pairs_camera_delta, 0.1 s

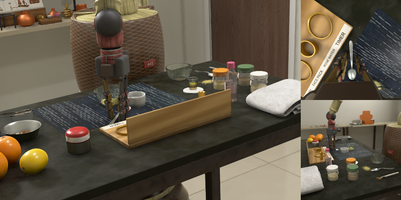R -103 39 1540, 6 95 31, -93 -5 36, 30. Camera 540, -6 -95 -32

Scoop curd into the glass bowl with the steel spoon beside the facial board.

position x=+0 y=+0 z=+0 rotation rx=+0.0 ry=+0.0 rz=+0.1 grip=-30
